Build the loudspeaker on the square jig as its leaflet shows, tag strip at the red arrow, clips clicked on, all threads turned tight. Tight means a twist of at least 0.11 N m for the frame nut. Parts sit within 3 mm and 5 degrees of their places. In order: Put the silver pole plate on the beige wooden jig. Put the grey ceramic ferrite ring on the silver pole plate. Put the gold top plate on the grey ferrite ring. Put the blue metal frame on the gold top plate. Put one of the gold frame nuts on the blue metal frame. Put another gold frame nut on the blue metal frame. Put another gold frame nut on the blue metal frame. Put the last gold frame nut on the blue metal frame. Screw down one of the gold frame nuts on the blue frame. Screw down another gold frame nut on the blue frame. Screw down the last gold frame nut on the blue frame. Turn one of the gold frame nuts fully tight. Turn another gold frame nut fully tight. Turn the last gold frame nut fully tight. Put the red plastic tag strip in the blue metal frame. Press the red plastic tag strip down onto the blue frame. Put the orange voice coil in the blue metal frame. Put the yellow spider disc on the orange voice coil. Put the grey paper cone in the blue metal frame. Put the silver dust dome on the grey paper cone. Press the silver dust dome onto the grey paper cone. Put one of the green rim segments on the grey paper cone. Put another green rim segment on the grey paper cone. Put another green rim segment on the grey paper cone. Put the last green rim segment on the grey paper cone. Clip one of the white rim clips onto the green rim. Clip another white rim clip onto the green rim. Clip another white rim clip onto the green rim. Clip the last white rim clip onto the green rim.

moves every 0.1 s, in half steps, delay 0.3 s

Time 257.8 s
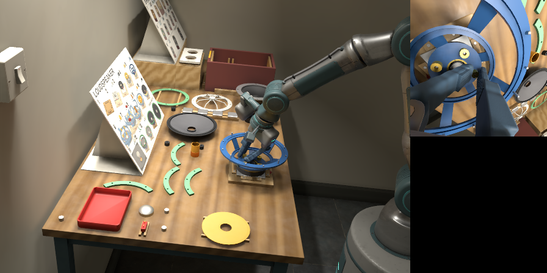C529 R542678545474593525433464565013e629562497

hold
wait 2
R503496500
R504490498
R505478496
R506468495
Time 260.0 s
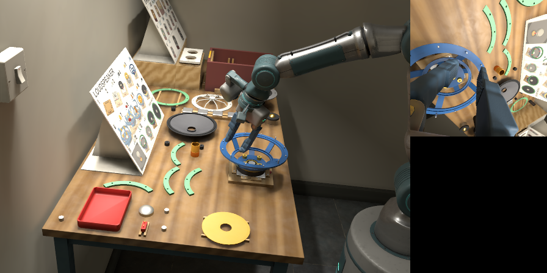C529 R527656529472594519424466556041e631561492

R432500422496480502500
R431498423496480502500
R429498422496480502500
R429498422494480501500
R431498423494480501500
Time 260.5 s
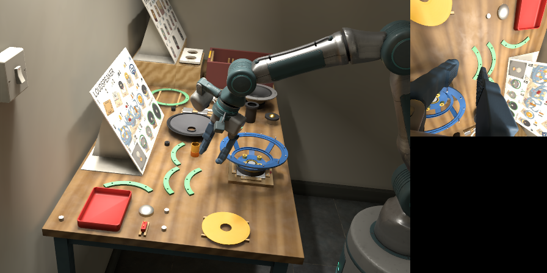C529 R507656508469595511415468542041e618565490

R432500424496480502500
R432504424497480500500
R434518426497480500500
R439536432496482502500
R449556442496484502500
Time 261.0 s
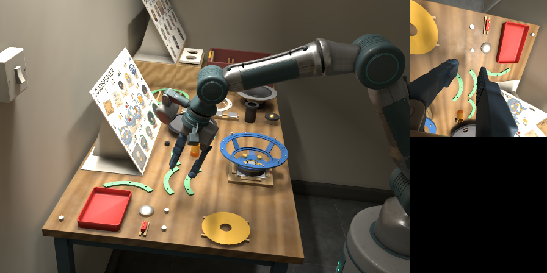C529 R488656487469595503409469527041e603573485

R458570452497486500500
R469574465497490500500
R480562477498494503500
R491534488
hold
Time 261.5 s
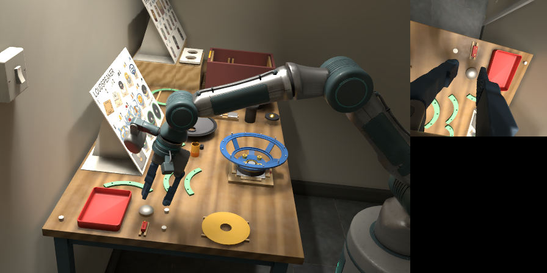C529 R473671470470595496405471513041e586586480

hold
hold
hold
hold
hold
R503496502
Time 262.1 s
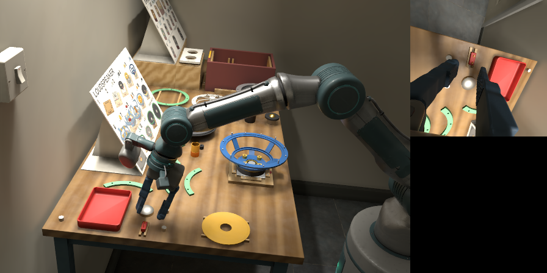C529 R471677468469595495405470512041e582590479

hold
R502496501
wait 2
R506516499500498500475
R508534499498496499500
R507536498
R503526500500498500500
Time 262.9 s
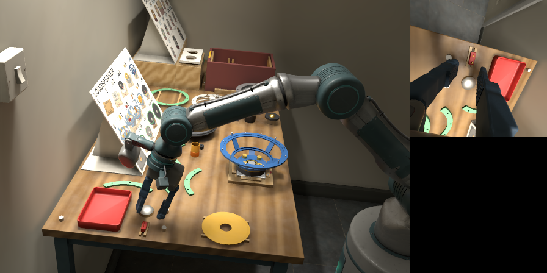C529 R471677468469595495405470512041e582590479

R501520498
R500516500
R500508500
hold
hold
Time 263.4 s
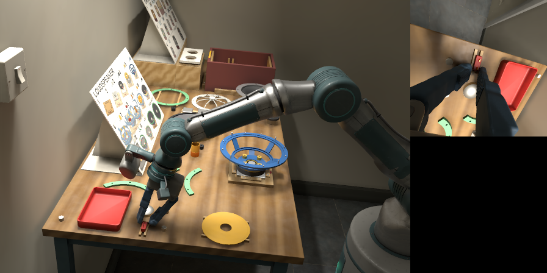C529 R471686468470595494405471510016e580592479

R504496501500500500492
hold
R504498501
hold
hold
